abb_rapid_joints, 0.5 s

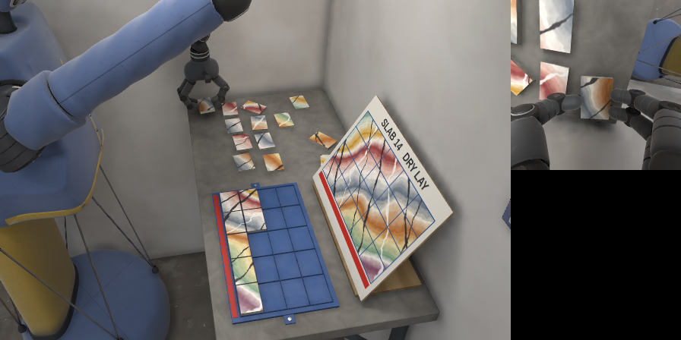R joints 118 -7 -106 113 -61 18 19, 492 261 876, 0 0 -100, -98 -20 0, 41, tips 0 -33 159, 15 31 160, -15 31 160. Torso joints 555. Base. Camera 539 -1137 1810, 6 74 -66, 100 -10 -1
MoveAbsJ [118.4,-7.2,-106.1,112.5,-61.0,18.2,18.8], vmax, fine, tool0;
g_MoveTo 41.4;
Set_thumb [0.0,-32.8,159.0];
Set_index [15.2,31.0,160.2];
Set_middle [-15.2,31.1,160.2];
Set_torso [554.9];
Set_base [0.0,0.0,0.0];

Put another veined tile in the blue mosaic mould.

MoveAbsJ [120.1,4.8,-108.6,121.5,-61.0,17.4,15.9], vmax, fine, tool0;
g_MoveTo 26.4;
Set_thumb [0.0,-24.2,155.3];
Set_index [15.2,24.8,157.4];
Set_middle [-15.2,24.9,157.5];
Set_torso [556.3];
